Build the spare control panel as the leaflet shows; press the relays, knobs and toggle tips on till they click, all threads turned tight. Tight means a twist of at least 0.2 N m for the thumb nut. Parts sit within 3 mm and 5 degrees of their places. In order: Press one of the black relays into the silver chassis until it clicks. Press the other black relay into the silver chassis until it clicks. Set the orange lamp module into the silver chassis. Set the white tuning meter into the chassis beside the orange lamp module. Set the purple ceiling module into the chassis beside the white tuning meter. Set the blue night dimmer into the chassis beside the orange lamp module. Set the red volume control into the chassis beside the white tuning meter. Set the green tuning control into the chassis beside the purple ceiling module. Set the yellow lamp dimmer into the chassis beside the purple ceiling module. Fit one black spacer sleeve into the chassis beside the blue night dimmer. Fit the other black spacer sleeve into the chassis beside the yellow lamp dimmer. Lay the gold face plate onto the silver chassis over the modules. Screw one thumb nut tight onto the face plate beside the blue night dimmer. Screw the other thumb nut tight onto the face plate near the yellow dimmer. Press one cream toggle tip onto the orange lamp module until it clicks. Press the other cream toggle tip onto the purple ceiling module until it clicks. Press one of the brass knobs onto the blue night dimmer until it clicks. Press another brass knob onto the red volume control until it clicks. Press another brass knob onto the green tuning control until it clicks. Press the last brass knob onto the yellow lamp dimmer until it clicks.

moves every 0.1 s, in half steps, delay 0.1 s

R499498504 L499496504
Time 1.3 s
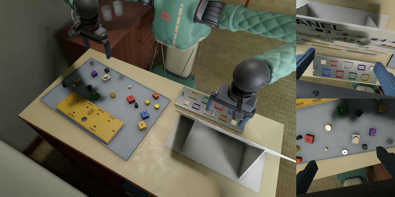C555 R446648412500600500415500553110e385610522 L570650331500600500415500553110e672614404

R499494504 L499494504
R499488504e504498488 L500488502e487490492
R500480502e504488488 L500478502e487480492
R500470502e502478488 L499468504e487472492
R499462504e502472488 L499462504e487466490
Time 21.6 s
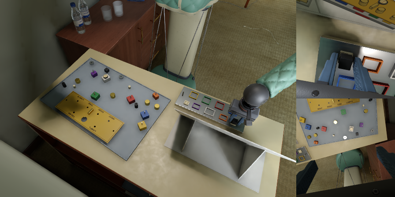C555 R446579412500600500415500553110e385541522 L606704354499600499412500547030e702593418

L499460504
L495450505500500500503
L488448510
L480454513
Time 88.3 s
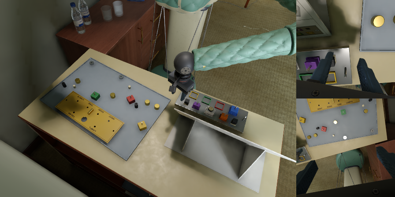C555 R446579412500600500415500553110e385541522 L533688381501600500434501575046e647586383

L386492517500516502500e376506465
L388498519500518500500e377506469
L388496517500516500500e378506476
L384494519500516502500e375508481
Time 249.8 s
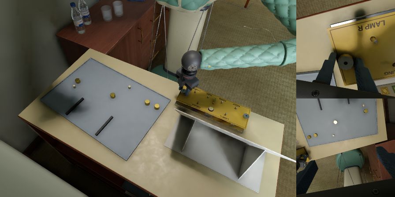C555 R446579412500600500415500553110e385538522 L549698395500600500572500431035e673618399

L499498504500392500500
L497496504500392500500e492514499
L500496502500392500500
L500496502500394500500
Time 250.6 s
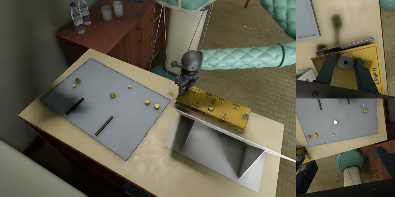C555 R446579412500600500415500553110e385538522 L549698395500600501569500572035e673625402

L500496502498392500500
L500498502498392500500
L499498504500392500500
L500496502500390500500
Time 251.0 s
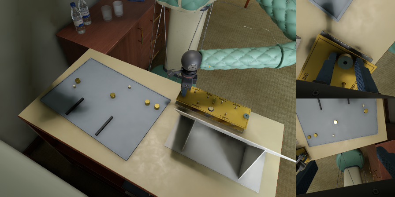C555 R446579412500600500415500553110e385538522 L549698395500600500497500600035e674628403

L500498502500394500500e492516501
L500498502500392500500
L500496502500392500500
L499496504500392500500
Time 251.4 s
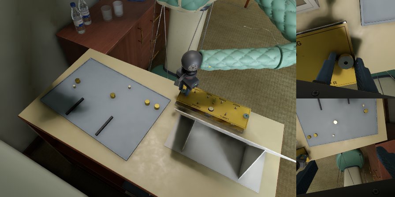C555 R446579412500600500415500553110e385538522 L549698395500600500428500569035e674631404

L499498504500392500500
L499498504500392500500
L500498502500390500500e491520505
L500496502498400500500
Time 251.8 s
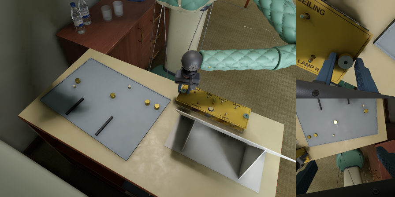C555 R446579412500600500415500553110e385538522 L549698395500600501400500497035e674635406

L500496502498436500500
L499498504500476500500
hold
L500498502500500500465
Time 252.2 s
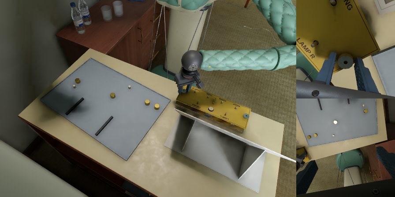C555 R446579412500600500415500553110e385538522 L549698395500600500405500469035e674636407

L500496502
hold
hold
hold
hold
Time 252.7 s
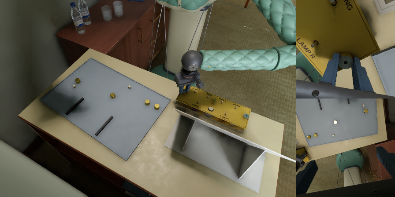C555 R446579412500600500415500553110e385538522 L549698395500600500405500469024e674636407

L500498502500508500500
L500498502500544500500
L500498502500582500500
L500498502500602500500
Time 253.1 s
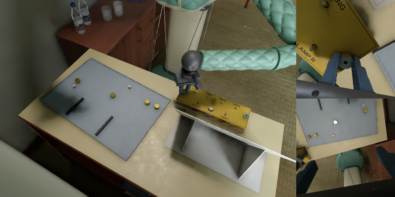C555 R446579412500600500415500553110e385538522 L549698395500600500401500489024e674635407

L500498502500606500500e490486486
L500498502500606500500
L500498502500604500500
L500498502500604500500
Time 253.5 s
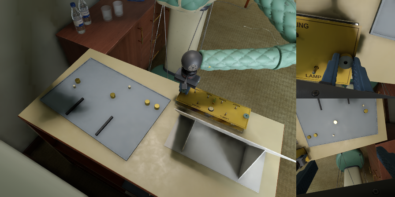C555 R446579412500600500415500553110e385538522 L549698395500600500427500568024e674631405

L500498502500606500500e490484486
L500498502500604500500
L500498502500604500500
L500498502500606500500
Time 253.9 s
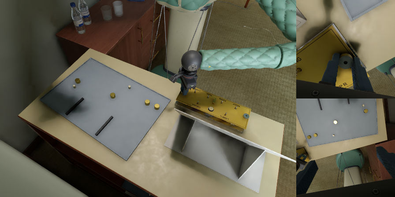C555 R446579412500600500415500553110e385538522 L549698395500600500485500599024e674628403

L499498504500606500500
L499498504500604500500
L499498504500600500500e490486488
L499498504500564500500
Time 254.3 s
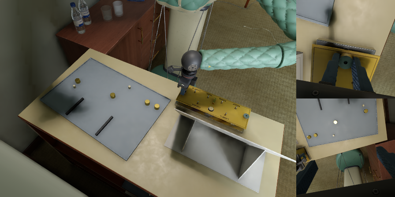C555 R446579412500600500415500553110e385538522 L549698395500600500564500577024e673624402

hold
hold
hold
L500498502500504500511
hold
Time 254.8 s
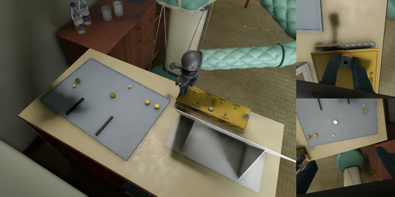C555 R446579412500600500415500553110e385538522 L549698395500600500571500570024e673624401

hold
hold
L499492504
L499482504
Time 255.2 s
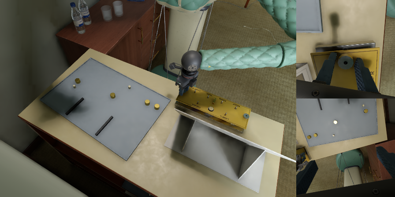C555 R446579412500600500415500553110e385538522 L549699395500600500572500569035e673623401

L497472504
L493464503
L481462505500498500490
L466464509500494500500
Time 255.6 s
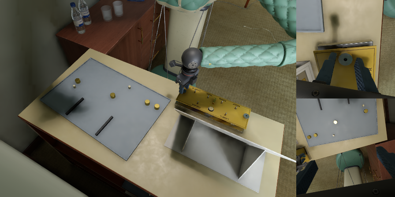C555 R446579412500600500415500553110e385538522 L548693395500600500572500569035e672622400

L450472513500488500500
L433480516500480500500
L420488518500472500500
L418492518500468500500
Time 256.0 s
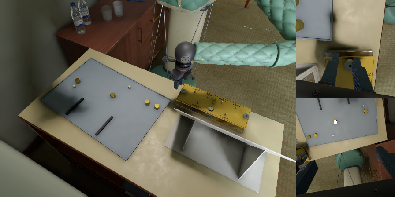C555 R446579412500600500415500553110e385538522 L536688398500600500564500577025e660627395

L420494520500464500500
L420496520498464500500
L418498520498462500500
L418496518500464500500e408530482
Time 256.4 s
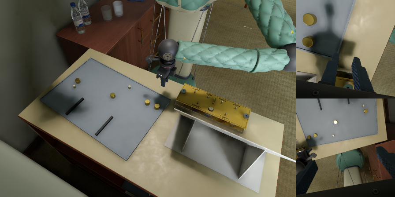C555 R446579412500600500415500553110e385538522 L519688401500600500542500591025e643635391

L418496520500464500500
L418496520500462500500
L420498520500462500500
L420498518498464502500
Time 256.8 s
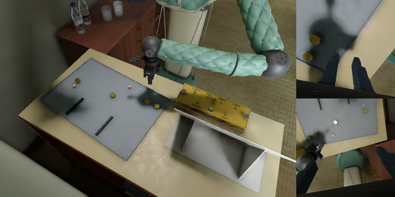C555 R446579412500600500415500553110e385538522 L502688405501600501516499599025e624641389

L420500520498466502500
L418504520500470500500
L426510519500478500500
L439516515500486500500
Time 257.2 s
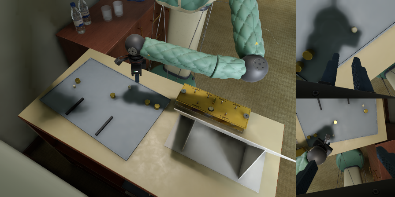C555 R446579412500600500415500553110e385538522 L487688408500600500494500600025e611646389

L460518510
L479518505
L496514501
hold
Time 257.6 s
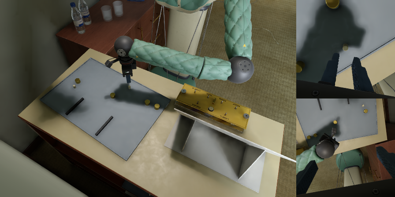C555 R446579412500600500415500553110e385538522 L477693410501600500488500599025e601650391

L502498502
hold
hold
hold
hold
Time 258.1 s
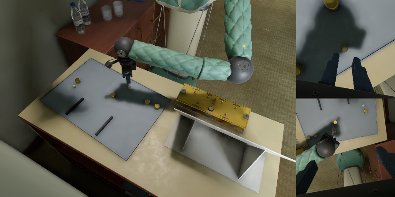C555 R446579412500600500415500553110e385538522 L477694410500600500488500599025e601650391

L504496501
hold
hold
L502498500
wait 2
L502506502
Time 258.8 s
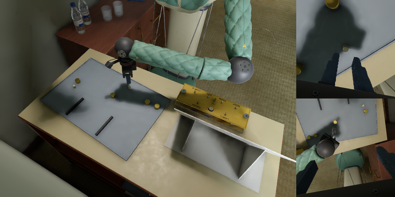C555 R446579412500600500415500553110e385538522 L477694410500600500488500599025e601650391

L502518502
L502538502e497512506
L502552500e499516510
L502552500e498520512
